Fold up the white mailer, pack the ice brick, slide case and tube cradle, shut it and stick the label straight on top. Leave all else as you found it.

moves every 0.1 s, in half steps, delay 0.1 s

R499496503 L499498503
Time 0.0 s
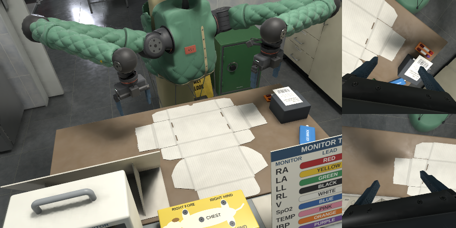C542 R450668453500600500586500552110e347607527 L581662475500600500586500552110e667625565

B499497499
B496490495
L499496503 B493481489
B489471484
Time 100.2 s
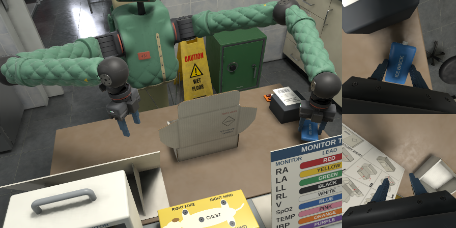C542 R454653409508600494545502589054e338620468 L617691433500600500594500466057e620623560

L421436544500468500500e494464516
L396466557500458500500e501472523
L385484564500454500500e500474522
L381496562501454502500e494474513
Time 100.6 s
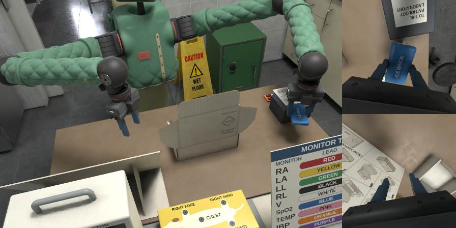C542 R454653409508600494545502589054e338620468 L603677440501600499599499486057e620614567

L372498560501454502500e489474505
L371498540501462502500e479476482
L368498513501474502500e465478453
L365498489501486502500e450478430
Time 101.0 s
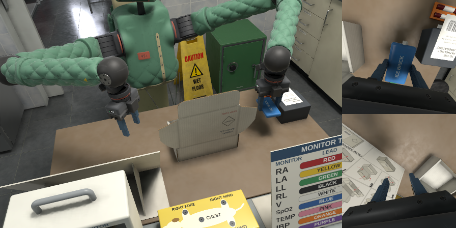C542 R454653409508600494545502589054e338620468 L577676451501600499599499517057e618607571

L366500469e441482415
L370498460e435486409
L370496460e429488408
L382508464e432498413
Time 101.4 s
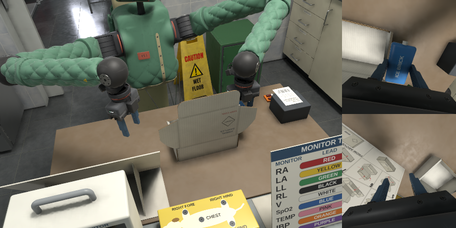C542 R454653408508600494545502589054e338620468 L550677446501600500597499523057e607601557

L405524471e444510424
L438530481
L471516492
L496500500
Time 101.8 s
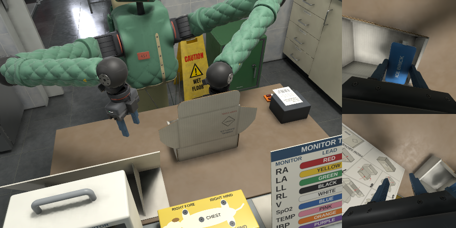C542 R454653409508600494545501590054e338620468 L529681439501600500597499523057e596600544

hold
hold
hold
L501498502
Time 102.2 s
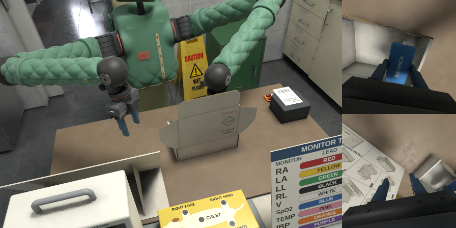C542 R454653409508600494545502589054e338620468 L528682439500600500597500523057e596600544

L504498502
hold
hold
hold
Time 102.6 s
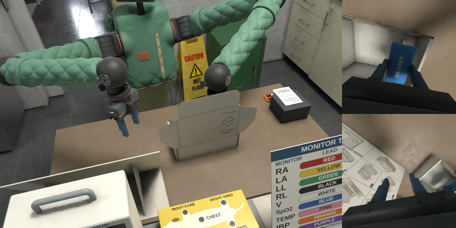C542 R454653409508600494545502589054e338620468 L529682439500600500597500523057e596601544

hold
L501536502500498500500
L501570502e501538471
L502582503e499542469
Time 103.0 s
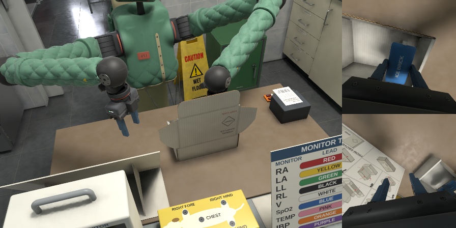C542 R454653409508600494545502589054e338620468 L529690439500600500597500524057e597604542

L503560501e498534475
L502548503e499532477
L500534504e499526479
L499516503
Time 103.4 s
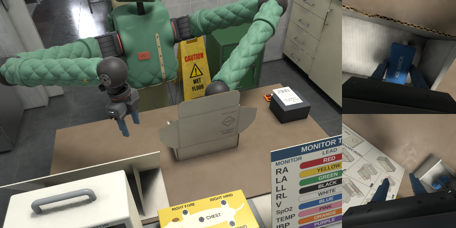C542 R454653409508600494545502589054e338620468 L529700438500600500597500524057e597607540

hold
L501498502
hold
L501498502498500501513
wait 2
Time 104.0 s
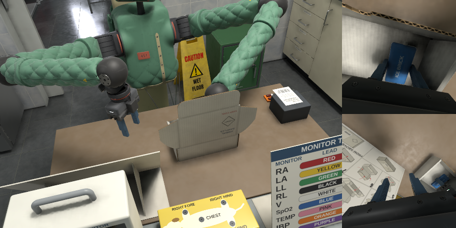C542 R454653409508600494545502589054e338620468 L529701438500600500597500524057e597608539

hold
L500490504
L500452504
L502410503e490476506
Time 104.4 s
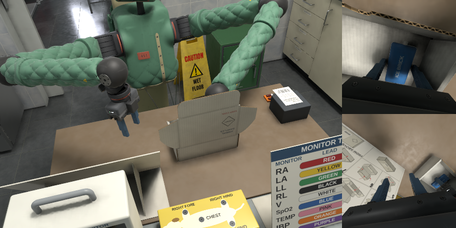C542 R454653409508600494545502589054e338620468 L529701438500600500597500524070e598608539

L507386503e488464515
L517390508e495470518
L555426522e521490532
L595462534e546508549
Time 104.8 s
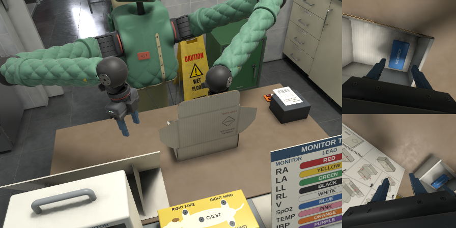C542 R454653409508600494545502589054e338620468 L530681439500600499597500524070e597600545

L617490542e557522556
L620496542e557526556
L621496544e556528557
L618496536e547528551
